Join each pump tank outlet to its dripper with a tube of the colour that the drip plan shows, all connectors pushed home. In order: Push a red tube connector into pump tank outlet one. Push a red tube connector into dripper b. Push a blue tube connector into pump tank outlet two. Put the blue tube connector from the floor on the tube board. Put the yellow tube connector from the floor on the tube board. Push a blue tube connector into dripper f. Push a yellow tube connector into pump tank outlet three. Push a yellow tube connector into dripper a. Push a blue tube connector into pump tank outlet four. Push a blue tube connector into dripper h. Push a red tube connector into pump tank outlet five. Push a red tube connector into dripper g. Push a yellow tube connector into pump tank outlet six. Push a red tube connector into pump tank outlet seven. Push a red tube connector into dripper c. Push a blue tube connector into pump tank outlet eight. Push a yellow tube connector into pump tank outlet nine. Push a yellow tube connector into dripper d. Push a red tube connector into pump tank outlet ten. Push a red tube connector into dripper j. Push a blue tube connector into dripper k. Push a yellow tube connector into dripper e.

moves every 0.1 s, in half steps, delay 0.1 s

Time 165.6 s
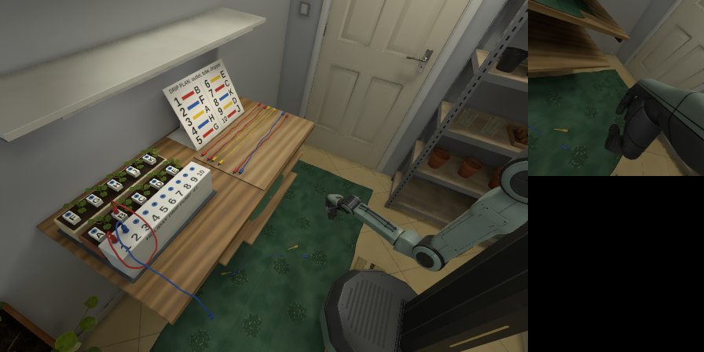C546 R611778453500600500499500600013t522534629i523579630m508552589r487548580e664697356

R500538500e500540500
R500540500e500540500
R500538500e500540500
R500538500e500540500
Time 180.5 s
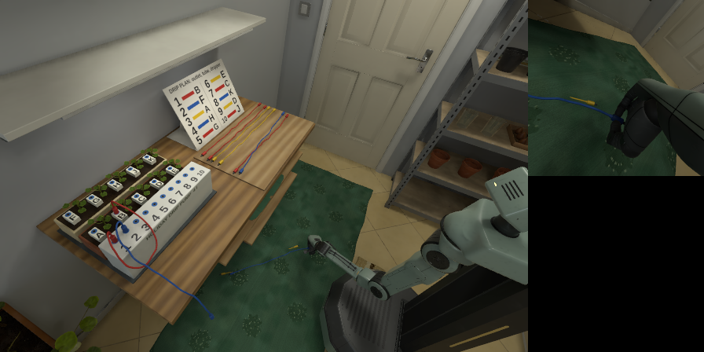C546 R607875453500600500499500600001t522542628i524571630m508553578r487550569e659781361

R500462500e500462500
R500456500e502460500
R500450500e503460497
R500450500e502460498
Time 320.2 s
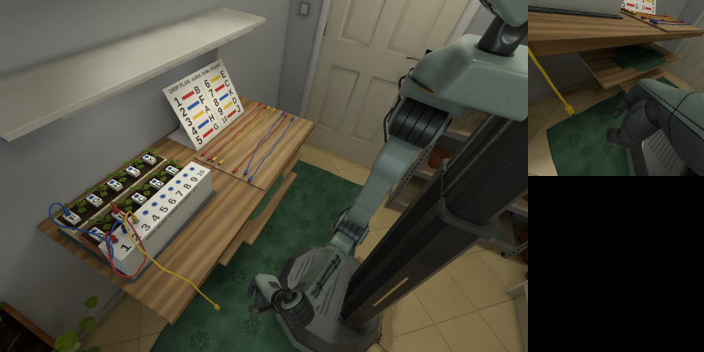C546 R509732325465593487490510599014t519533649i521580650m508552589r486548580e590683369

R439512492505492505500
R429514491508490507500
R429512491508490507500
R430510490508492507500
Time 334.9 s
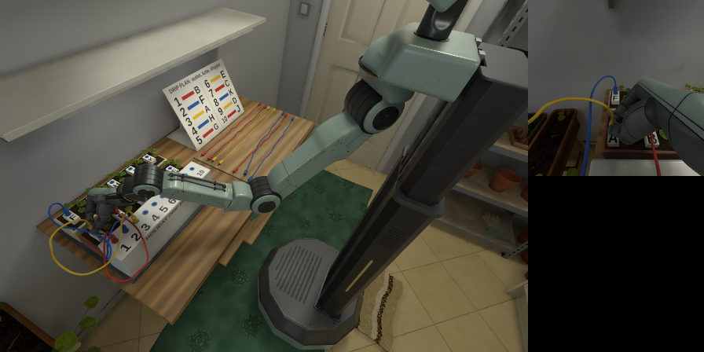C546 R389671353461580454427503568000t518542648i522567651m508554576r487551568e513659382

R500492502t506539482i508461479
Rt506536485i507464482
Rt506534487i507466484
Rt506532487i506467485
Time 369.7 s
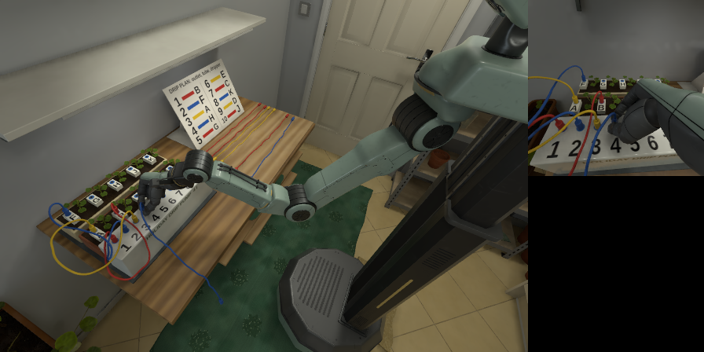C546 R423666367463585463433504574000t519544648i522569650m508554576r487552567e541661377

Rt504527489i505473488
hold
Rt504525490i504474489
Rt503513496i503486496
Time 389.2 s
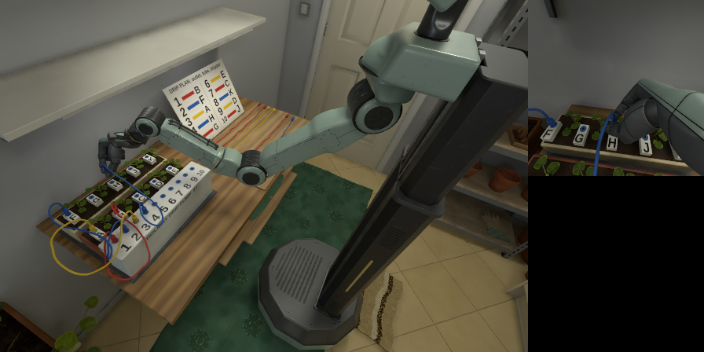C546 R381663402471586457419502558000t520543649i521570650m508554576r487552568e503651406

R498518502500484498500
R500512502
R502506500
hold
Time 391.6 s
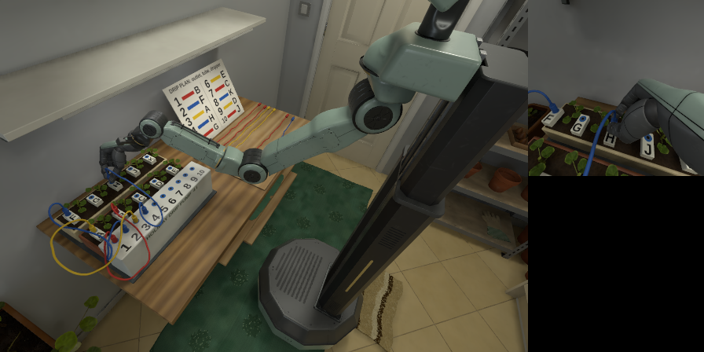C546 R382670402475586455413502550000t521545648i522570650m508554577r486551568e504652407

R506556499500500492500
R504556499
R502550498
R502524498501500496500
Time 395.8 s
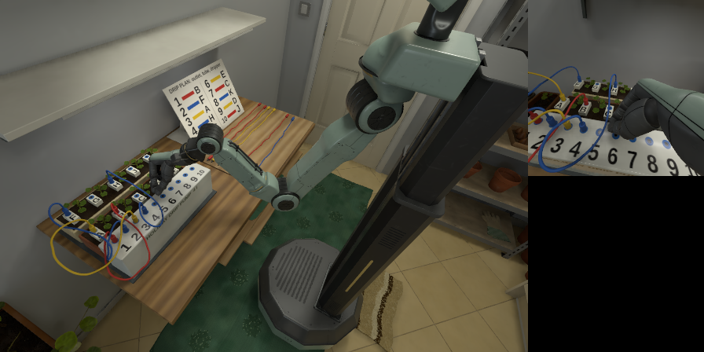C546 R429663383471587460419500559000t519547649i523563651m508553586r486548577e535675396

Rt501505498i501496498m501500500r500501500
Rm500500498r500501498
Rt500504499i500498499m500500498
Rt500503499i500501500m499500500r500499500
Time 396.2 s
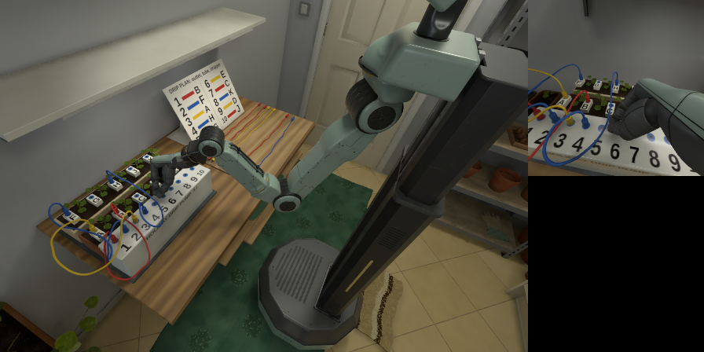C546 R429663383471587459419500558000t519546649i523560650m508553585r486549575e535675396

Rt500503499m500500502r500499502
Rt500503499i500502501m500500503
Rr500500502
Ri500501500
Rt500505498i500498499m500500499r500500499
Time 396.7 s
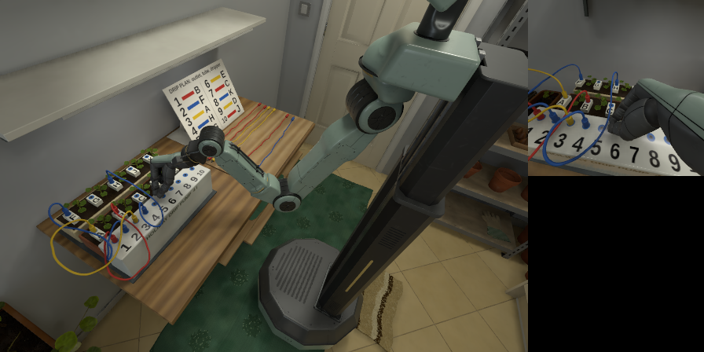C546 R429663383471587459419500558000t519546649i523562650m508553588r486548578e535675396

Rm500500497r500501498
Rt501504499i500501500m500500498
Rt501504499i500501500
hold
Rt500504499i500502500r500499500
hold
Rm500500501
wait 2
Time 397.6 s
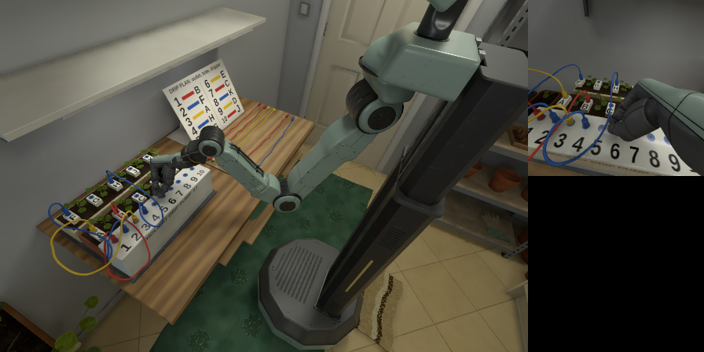C546 R429663383471587459419500558000t519545649i523560650m508553586r486548577e535675396

Rr500500501
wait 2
R494512501t500503498i500503500
R488522502
R486518493i500502500
R484508483t500505499i500501500m500500498r500501498
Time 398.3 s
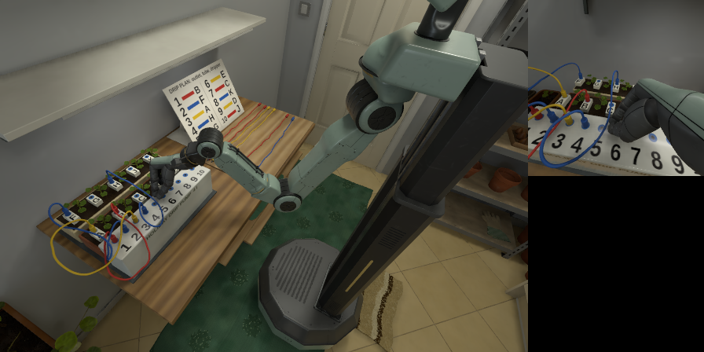C546 R427666383471587459419500558000t519545648i524560650m508553586r486549577e535675396

R482504475t501509498i501495498
R482504471t502519494i503485493m500500497r500501497
R480506474t503527489i504476488m500500496r500500497
R481504477t503527490r500500497
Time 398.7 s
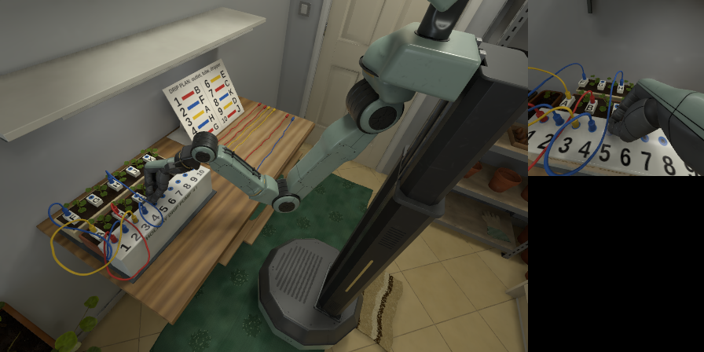C546 R423666378471587459419501558000t519546648i529556649m508553583r486550574e532673393

R480504482i500482490m500500496r500501497
R478506482i503481490m500500496r500501497
R483510487t510523492i504481491r500501497
Ri504482491m500501498r500501497
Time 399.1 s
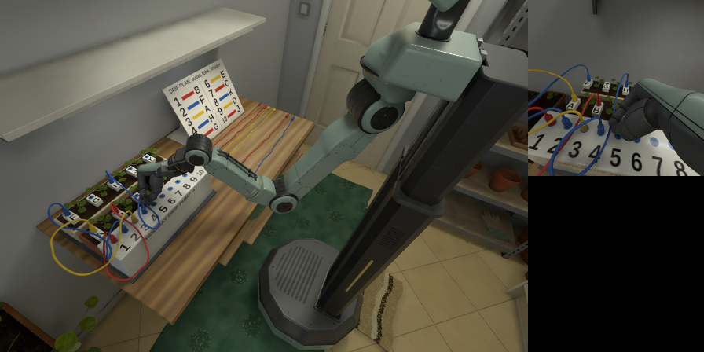C546 R420665374471587459419500558000t512550647i523556648m508553578r486551570e529672392

Rt510523492i504479490
Rt510523491i504478489m500501499
R500508500
R511500512t509516494i502486493m500499502r500499502
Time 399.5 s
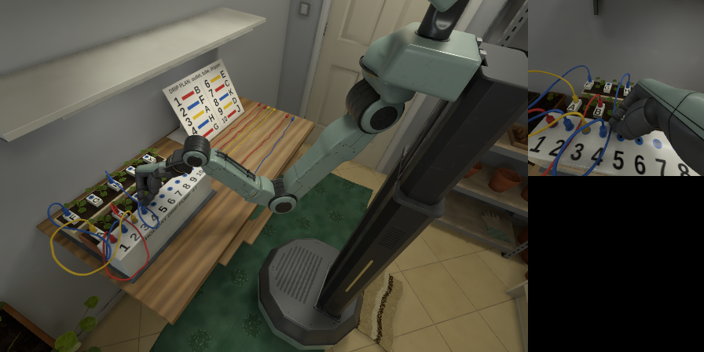C546 R419665374471587459419500558000t512551647i524556649m508554577r486551568e529672392

R526486527t508503499i500500499m500500507r500499506
R541466538500502500500t507494502i498510502m500497510r500497511
R550452543500504500500t506493502i496511502m500499509
R552448542500504500500m500500506r500499506
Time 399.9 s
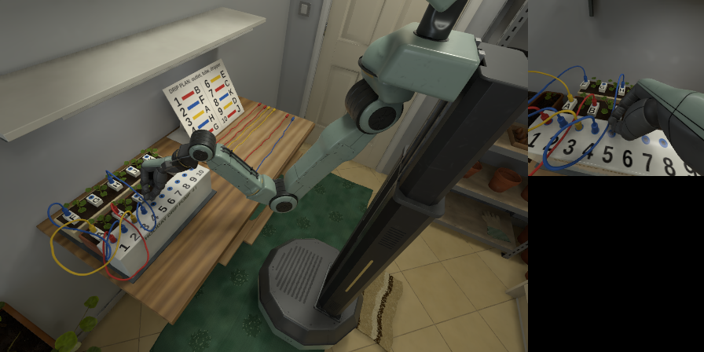C546 R426661381470587460420500559000t515548648i524562650m508552585r486549576e531673395

R547450539500504500500i498503500r500500502
R529470522
R510490508
hold
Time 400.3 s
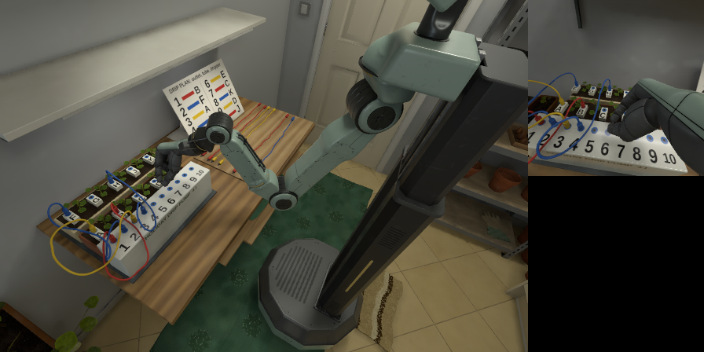C546 R434653387469586460421500561000t520545649i522567650m508552589r486548580e531673397

hold
B499500500
B492500500
B480500500
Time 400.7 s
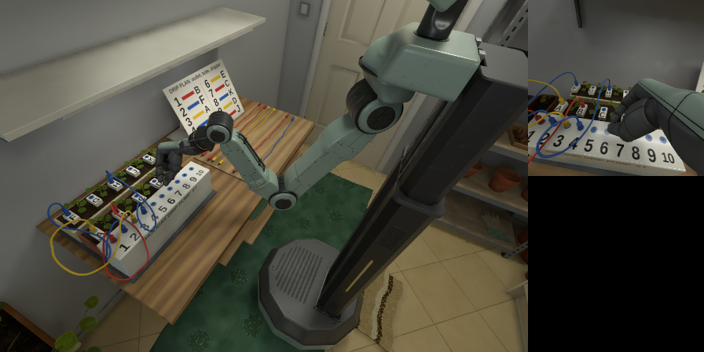C546 R434653387470587460421500561000t520545649i522567650m508552589r486548580e532673396

B467500500
B457500500
B452500500
B451500500
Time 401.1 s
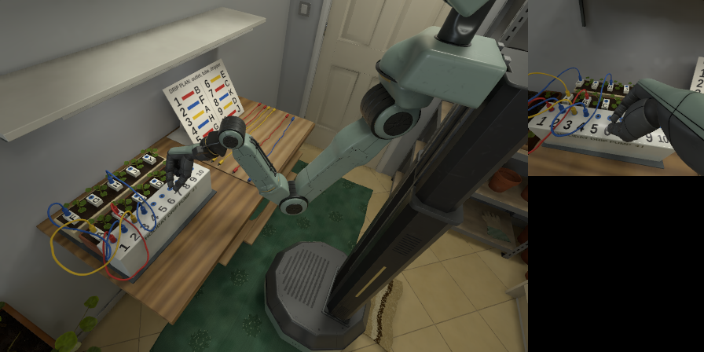C546 R449652379470587460421500561000t520545649i522567650m508552589r486548580e548673388

B455500500
B463500500
B476500500
B490500500
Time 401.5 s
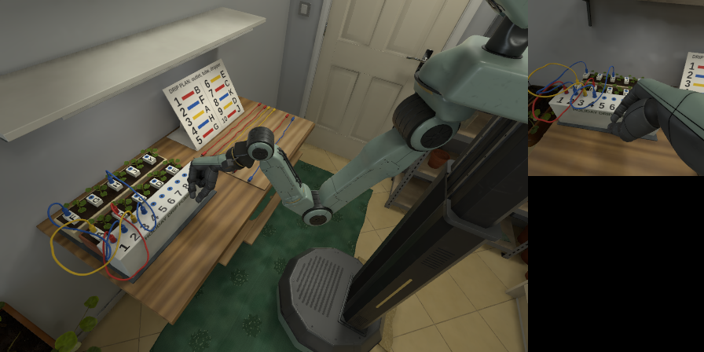C546 R465652371469587461421500561000t520545649i522567650m508552589r486548580e562673380

hold
hold
hold
hold
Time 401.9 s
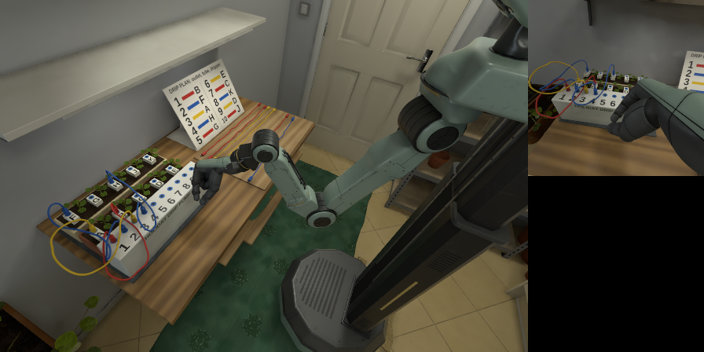C546 R465653371470587460421500561000t520545649i522567650m508552589r486548580e562673380

hold
hold
hold
hold
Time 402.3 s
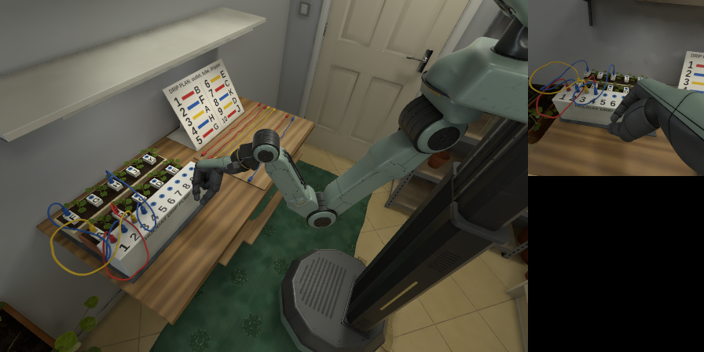C546 R466653370470587460421500561000t520545649i522567650m508552589r486548580e562673380

hold
R519500541
R536500584
R544500601
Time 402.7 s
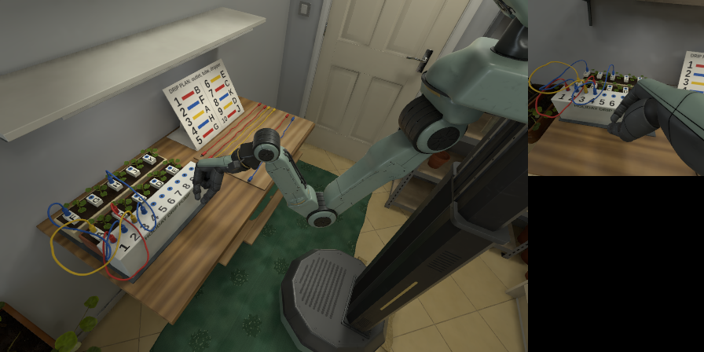C546 R468653376469587461421500561000t520545649i522567650m508552589r486548580e565674384

R543502599
R543502595
R543500595
R541500598
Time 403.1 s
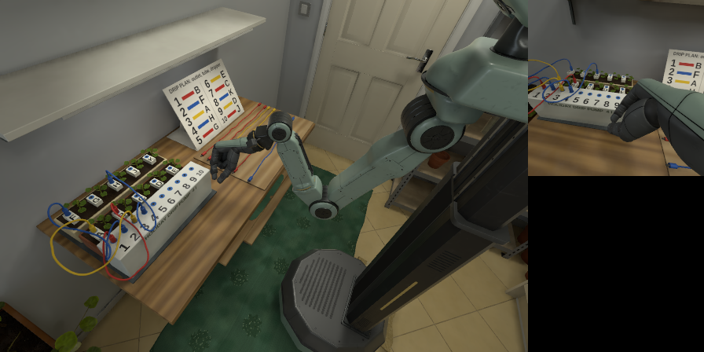C546 R478653398469586460421500561000t520545649i522567650m508552589r486548580e570676394

R541500598
R541500598
R543502595
R543502595
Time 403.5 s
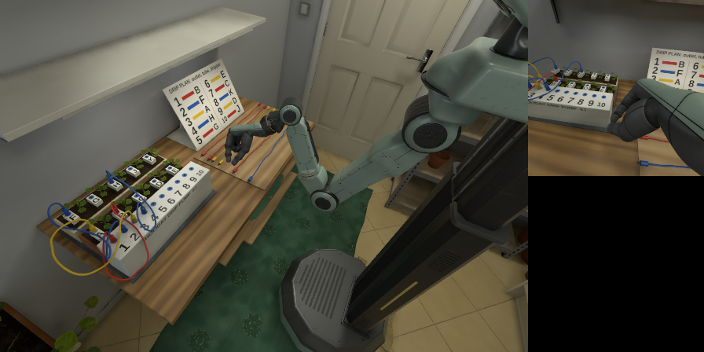C546 R488653420469586460421500561000t520545649i522567650m508552589r486548580e575676404

R541500596
R541500596
R541502596
R541502596504500497500
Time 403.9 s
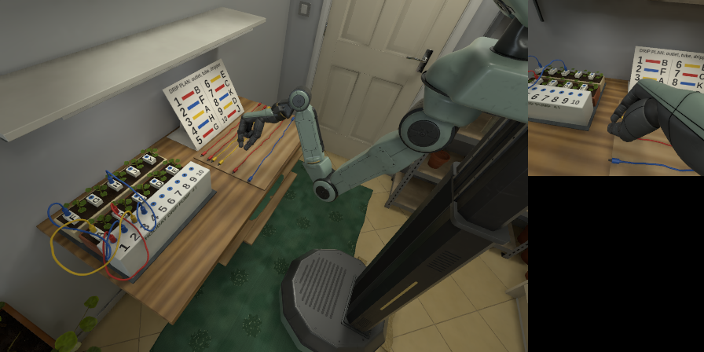C546 R497653441469586460421500561000t520545649i522567650m508552589r486548580e579674415

R541502596507500496500
R541506596509500496500
R541508596511500496500
R540508592513498493500
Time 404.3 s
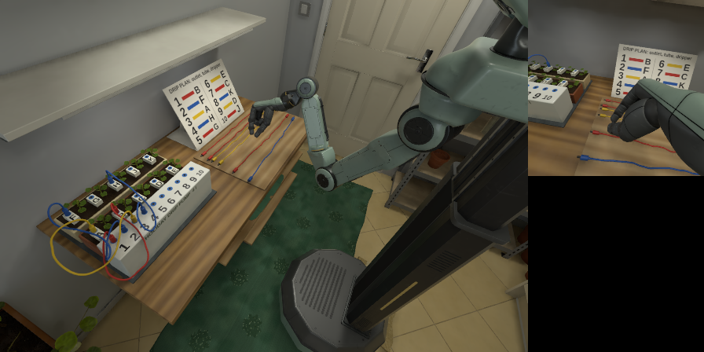C546 R507654463472589464420499561000t520545649i522567650m508552589r486548580e581671425

R538510592517498492500
R538512592520498490500
R537514590522498489500
R537516590526498488500
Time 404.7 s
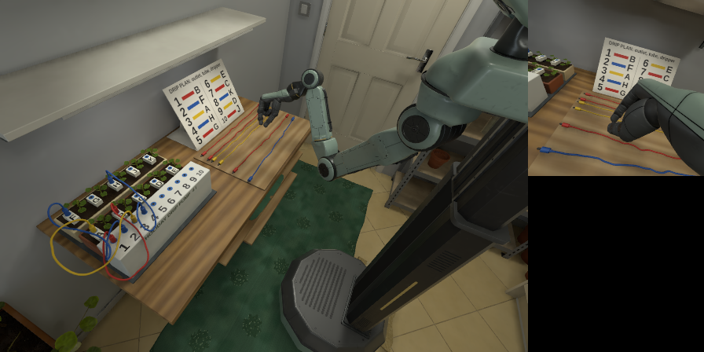C546 R516657484478594475419497558000t520545649i522567650m508552589r486548580e584667433

R535518591528496488500
R535520589530496486500
R535522587534496485500
R532524585536496484500
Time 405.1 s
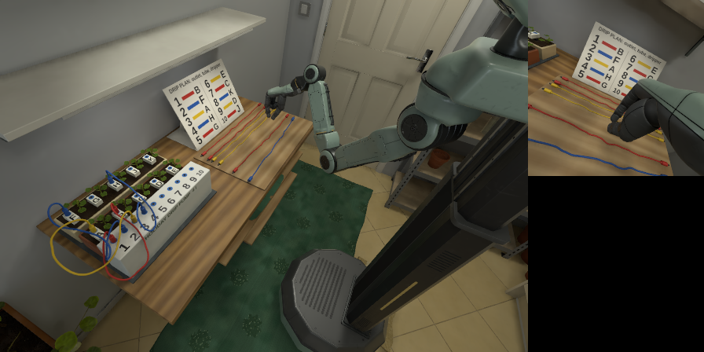C546 R524661506488599495417493555000t520545649i522567650m508552589r486548580e585664438

R532524583536496484500
R531524581536496484500
R531524581536496484500
R531524581534496485500
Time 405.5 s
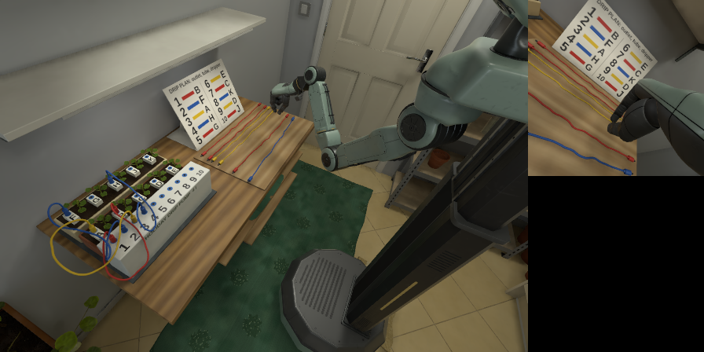C546 R533667525500598520414490549000t520545649i522567650m508552589r486548580e587664439

R531524581534496485500
R531526581536496484500
R531526581536494484500
R531526581536494484500
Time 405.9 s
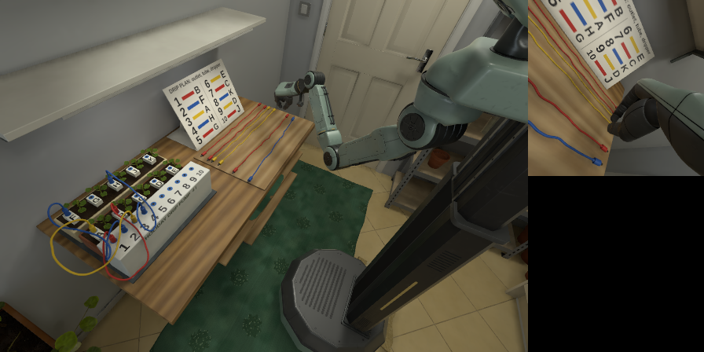C546 R541672545511589543411489543000t520545649i522567650m508552589r486548580e589664440

R531524577534496485500
R516516546521498492500
hold
R498500498504500499500
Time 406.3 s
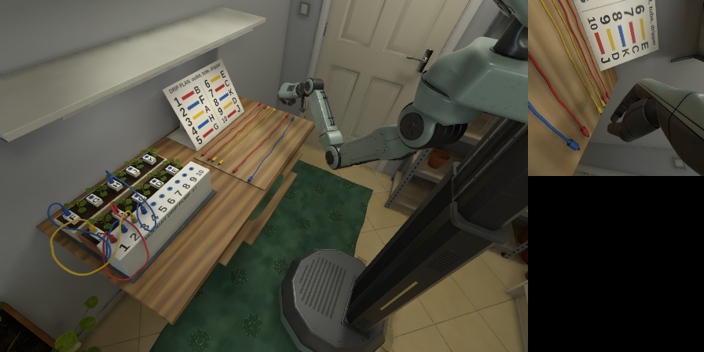C546 R546676559517579559409490539000t520545649i522567650m508552589r486548580e591664441

hold
R500506498
R500534500500506502500
R502566500500510502500
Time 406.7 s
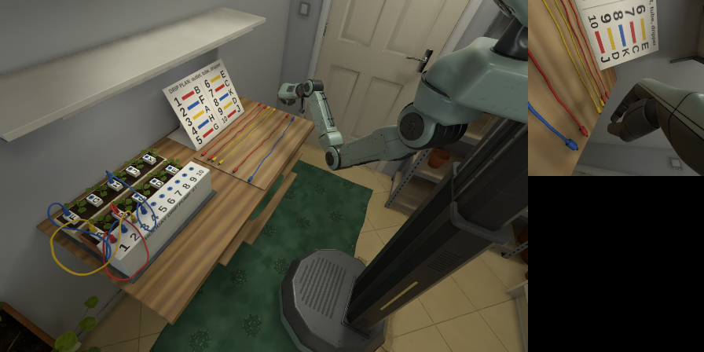C546 R546677559517578560409490540000t520545649i522567650m508552589r486548580e591665440

R502576498500512500500
R502574498502512500500
R502556500
R502540502500502500500
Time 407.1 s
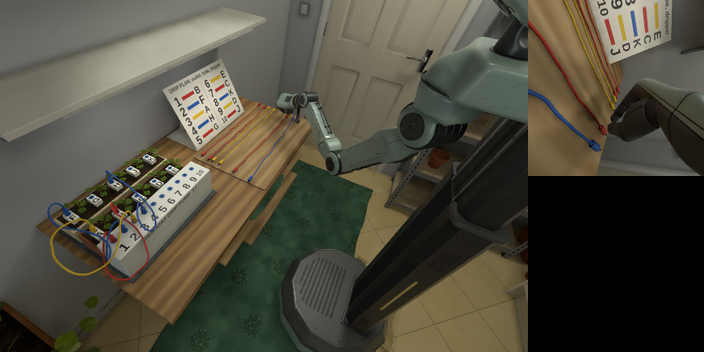C546 R547693558522578558413489547000t520545649i522567650m508552589r486548580e591668435

R498518519498500500500
R495504536496498501500
R502498547495498503500
R512498549495498503500
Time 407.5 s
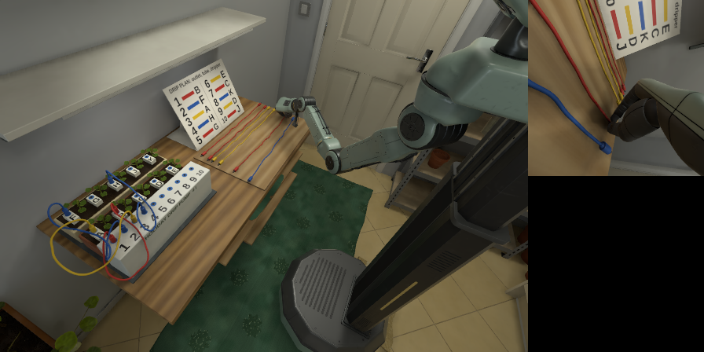C546 R546697564521579557412490547000t520545649i522567650m508552589r486548580e590663441

R518498547496498503500
R522498546496498503500
R521500543496498503500
R520502539t500498500i500502500
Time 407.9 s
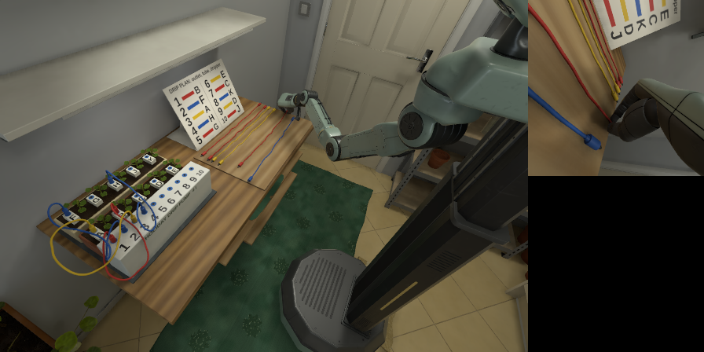C546 R550697574519582554412490547000t520545649i522567650m508552589r486548580e592655451

R511502522t500495500i499505500
Rt500492500i499509500
R500498498t500490500i499510500
hold
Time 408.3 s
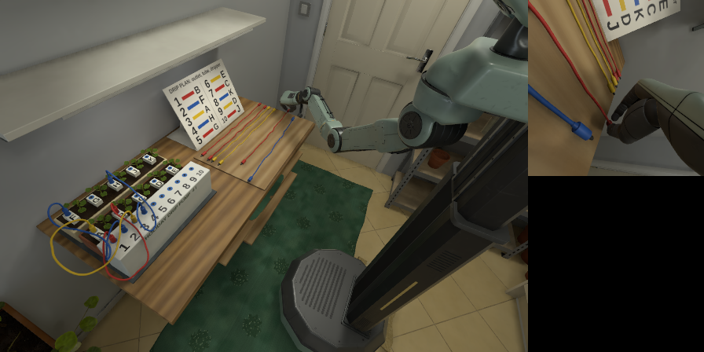C546 R553697578518582554412489546005t520539649i521574650m508553589r486548580e592653454

Ri499504500
Rt500498500
hold
R500498500
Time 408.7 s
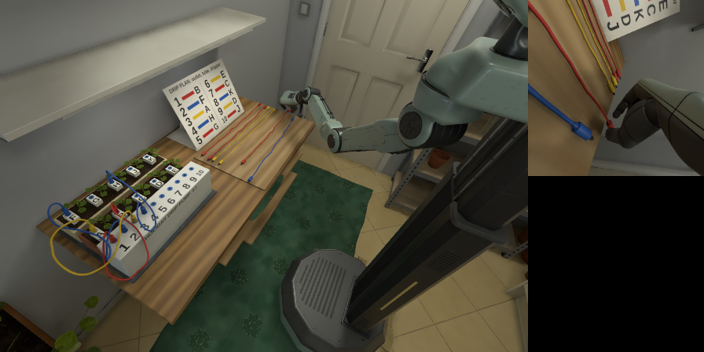C546 R553697578518582554412489546014t519533649i520579650m508553589r486548580e592653454

R503494504
R504490507
hold
R500498500
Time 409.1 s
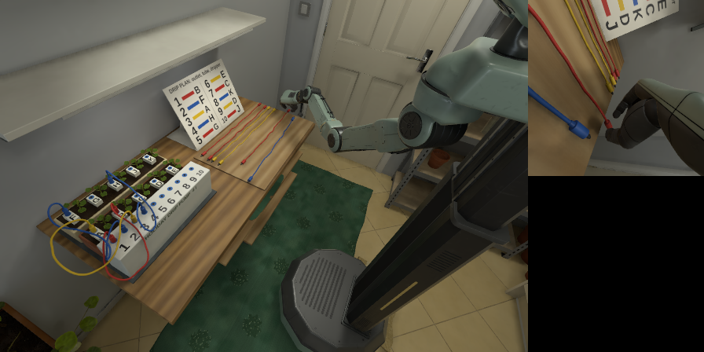C546 R553696579518582554412489546014t519533649i520579650m508553589r486548580e592652455

hold
hold
hold
R498506500509502492500
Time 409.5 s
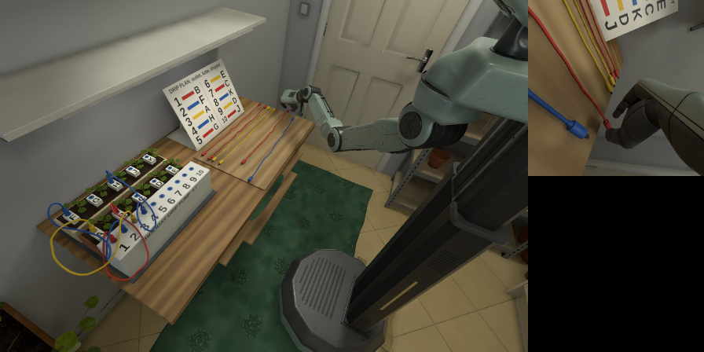C546 R553696579518582554412489546014t519533649i520579650m508553589r486548580e592652454

R498512498519502482500
R495514497522502477500
R496510499524504477500
R498514498524504477500
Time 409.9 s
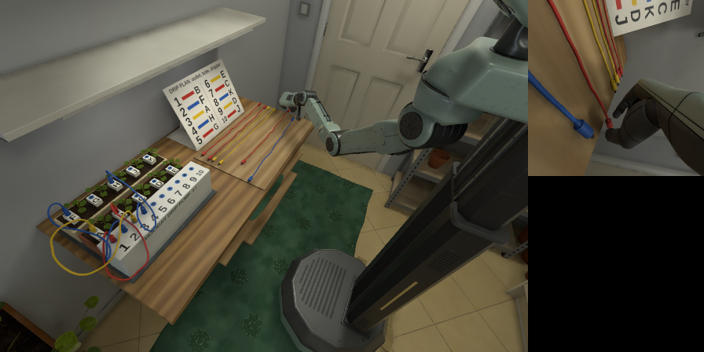C546 R553698580530571564412495547014t519533649i520579650m508553589r486548580e589657449

R496514499522502479500
hold
R498500498505500497500
hold
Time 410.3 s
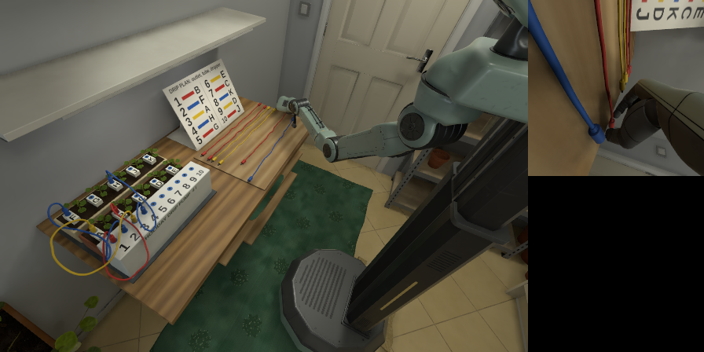C546 R553699580538559571412500548014t519533649i520579650m508553589r486548580e587659446

hold
R500506500t500502500i500499500
R502512500498500500500t500504499i500497499r500500499
R502508500t500502500i500499500r501500500
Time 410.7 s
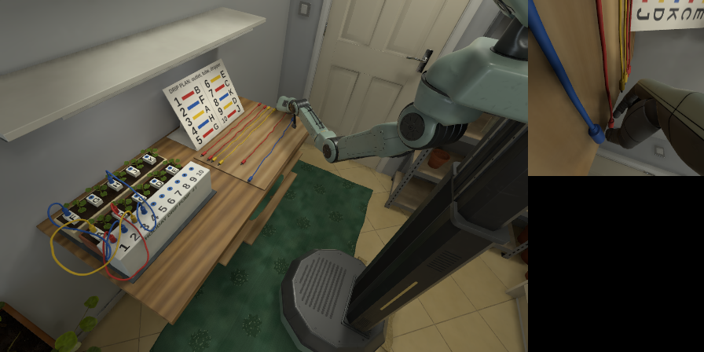C546 R553700580538559571412499548013t519534649i520578650m508553589r486548580e588659446

Rt500504500i500497500r500500501
R500500500r500500501
Rt500504500i501496500
Rt500504500i501496500
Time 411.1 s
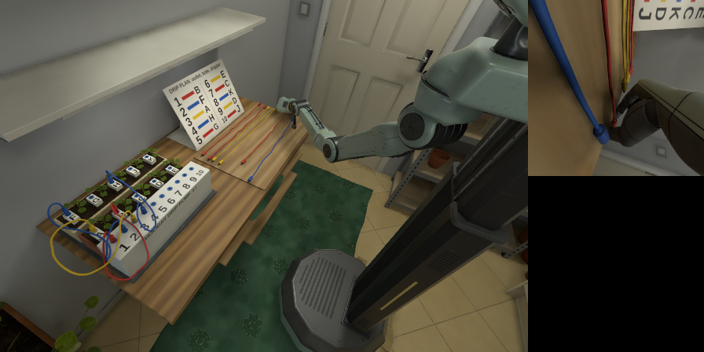C546 R553701580538559571412500548007t520538648i521575650m508553589r487548580e588659446

Rt500504500i500496500
Rt500504500i500496500
Rt500504500i500496500
Rt500502499i500498499r500500499
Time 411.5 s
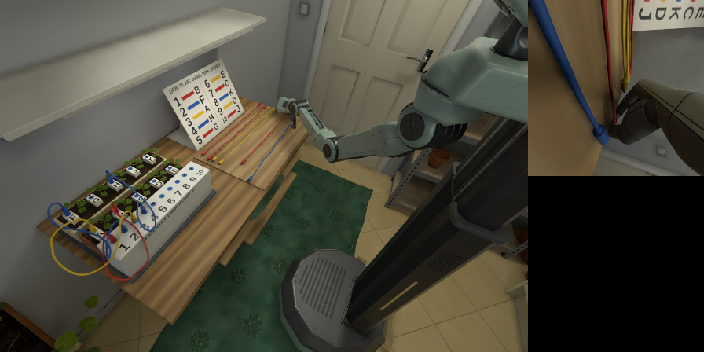C546 R553701580538559571412500548002t520541649i521572650m508553589r487548580e588659446

Rt500505498i501494498m500500497r500500497
Rt500506498i501493498m500500496r500500496
Rt500507498r500500496
Rt501507498m500500496r500500496
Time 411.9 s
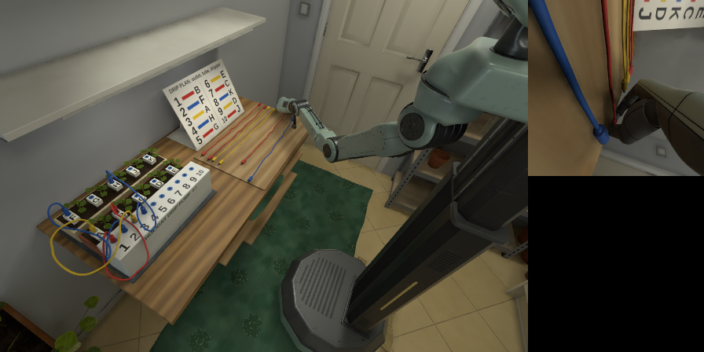C546 R553701580538559571412500548001t519542648i521571650m508553586r487548577e588659446

Ri501493498m500500496r500500497
Rm500500496r500500497
Rm500500496r500501497
R500496500t501509498i501492497m500500496r500501497
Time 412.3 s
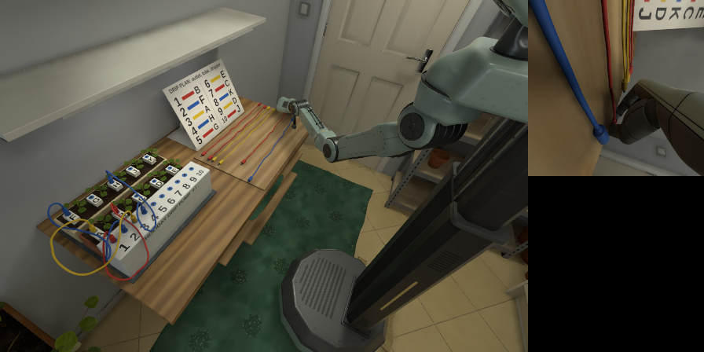C546 R553701580538559571412500548000t520542648i521571650m508553581r487548573e588659446

R500474500495502503500t501513497i502488496r500501497
R499448496489502508500t501513496i502487496m500501497r500501497
R493426487484504513500t501513496
R489418476477506517500t502513496m500501498r500502499
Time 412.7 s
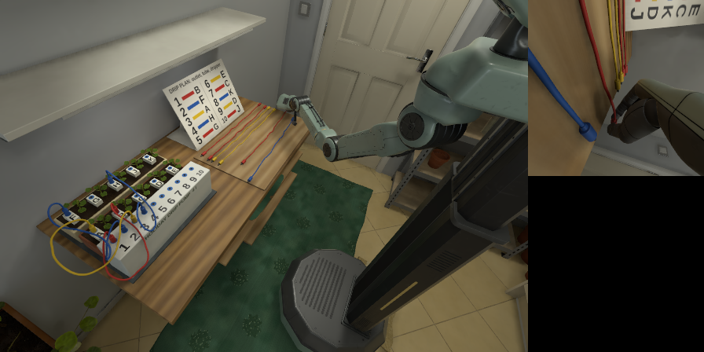C546 R553694579536564567413498549000t519543648i521571650m508554577r487550569e588658447

R485412468474506520500
R484412464472506520500
R482412463472508522500
R482410461470508523500
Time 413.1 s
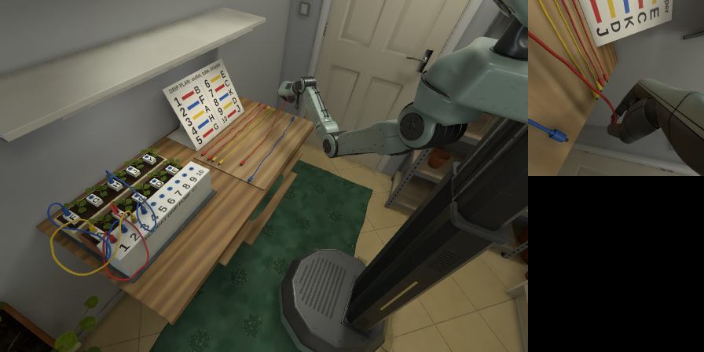C546 R549675571528581552415495553000t520543648i521571650m508554576r487552568e587654452

R481412457470506521500
R480412455472506520500
R480414453472508520500
R479414449474508520500
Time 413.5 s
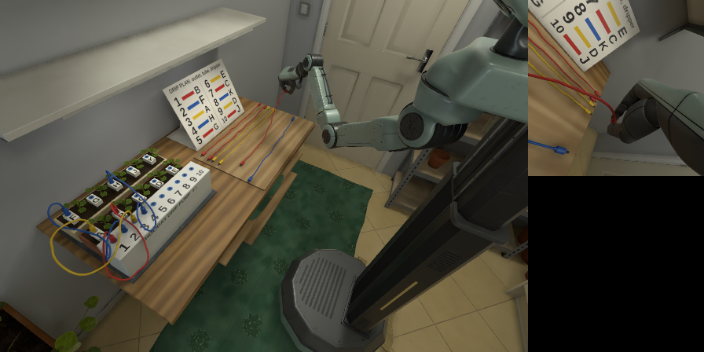C546 R544656560516593533419493558000t520543648i521571650m508554576r487552568e585646458

R476416446474506520500
R474420444475504518500
R474422442477504517500
R473424440477506517500
